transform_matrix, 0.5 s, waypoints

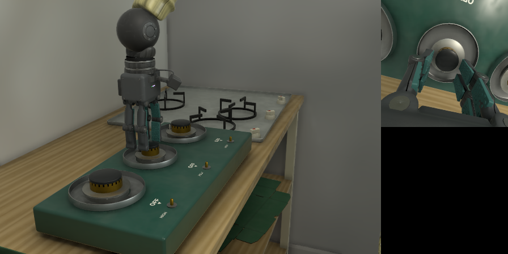R 759 65 111, 0 0 -100, 26 97 0, 49. Camera 545 884 417, 13 -94 -32, -99 -13 -1
matrix: -0.966 0.258 0.000 0.759 0.258 0.966 0.000 0.065 0.000 0.000 -1.000 0.111; gripper: 0.049

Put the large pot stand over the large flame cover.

matrix: -0.966 0.257 0.000 0.753 0.257 0.966 0.002 0.030 0.001 0.002 -1.000 0.157; gripper: 0.027
